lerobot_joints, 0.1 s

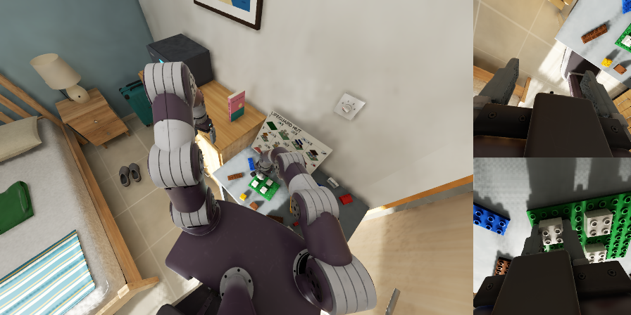R joints -33 83 14 50 1 33 46, 463 79 28, -1 0 -100, -23 -97 0, 31. L joints 32 16 31 93 0 41 -32, 390 395 325, 0 0 -100, 0 -100 0, 94. Torso joints 814. Base. Camera 5 32 936, 48 23 -85, 43 -90 0
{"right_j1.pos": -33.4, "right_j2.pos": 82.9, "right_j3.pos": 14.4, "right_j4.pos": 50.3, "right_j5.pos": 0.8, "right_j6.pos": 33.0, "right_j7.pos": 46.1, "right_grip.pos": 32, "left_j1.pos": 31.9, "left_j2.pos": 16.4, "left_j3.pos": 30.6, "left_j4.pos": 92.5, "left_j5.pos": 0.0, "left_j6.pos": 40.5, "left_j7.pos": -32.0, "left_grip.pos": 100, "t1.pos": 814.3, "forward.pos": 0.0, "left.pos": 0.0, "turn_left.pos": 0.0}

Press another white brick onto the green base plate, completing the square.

{"right_j1.pos": -33.3, "right_j2.pos": 83.6, "right_j3.pos": 14.2, "right_j4.pos": 49.8, "right_j5.pos": 0.8, "right_j6.pos": 33.0, "right_j7.pos": 46.1, "right_grip.pos": 22, "left_j1.pos": 31.9, "left_j2.pos": 16.5, "left_j3.pos": 30.5, "left_j4.pos": 92.4, "left_j5.pos": 0.0, "left_j6.pos": 40.6, "left_j7.pos": -31.9, "left_grip.pos": 100, "t1.pos": 814.1, "forward.pos": 0.0, "left.pos": 0.0, "turn_left.pos": 0.0}
